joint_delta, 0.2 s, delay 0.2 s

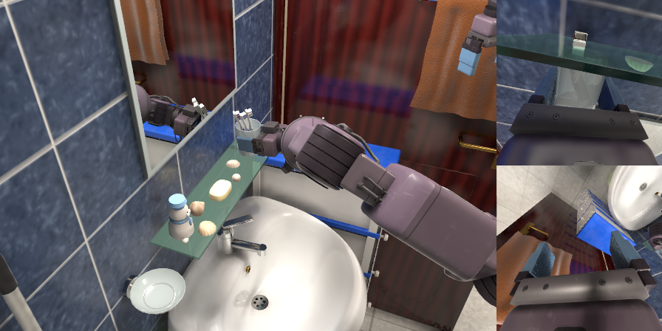R joints 155 45 -78 90 -42 102 -95, 457 52 310, 0 0 -100, 0 100 0, 94. L joints -41 140 41 97 27 -64 120, 767 480 49, 77 61 -19, -62 79 0, 66. Torso joints 165. Camera -164 842 679, 75 -29 -59, -37 -93 -2

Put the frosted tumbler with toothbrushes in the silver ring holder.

L524491502509515495475490
